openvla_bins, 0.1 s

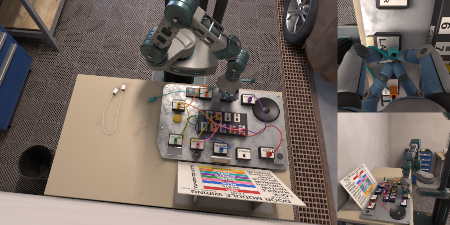R 270 -87 1122, 3 41 91, -77 59 -24, 12, tips 0 -22 156, 21 0 157, 0 9 151, -9 0 151. Base. Camera 1074, 1 -38 -93

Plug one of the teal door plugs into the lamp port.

128 128 128 128 128 128 47 128 121 131 139 128 132 128 139 131 117 128 131 128 128 128
